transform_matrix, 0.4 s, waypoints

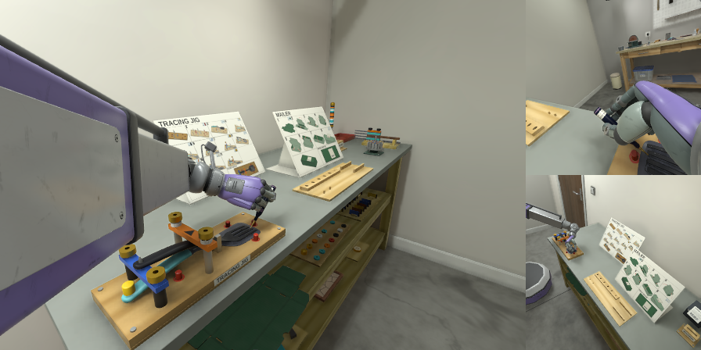R 300 -737 95, -19 -78 -60, -98 12 15, 11, tips 15 31 123, 22 59 122, 7 56 123, -8 28 64, -17 31 56. Base. Camera 42 -193 358, 42 -85 -32, -90 -44 -1
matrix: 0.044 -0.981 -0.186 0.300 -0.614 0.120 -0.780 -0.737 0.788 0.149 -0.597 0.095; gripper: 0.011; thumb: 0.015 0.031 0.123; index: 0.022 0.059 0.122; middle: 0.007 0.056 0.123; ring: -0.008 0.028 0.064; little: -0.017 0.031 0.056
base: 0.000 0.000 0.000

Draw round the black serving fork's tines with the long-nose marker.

matrix: 0.045 -0.982 -0.186 0.298 -0.613 0.119 -0.781 -0.743 0.789 0.149 -0.596 0.095; gripper: 0.000; thumb: 0.015 0.047 0.117; index: 0.022 0.055 0.122; middle: 0.006 0.048 0.119; ring: -0.008 0.029 0.064; little: -0.016 0.031 0.057
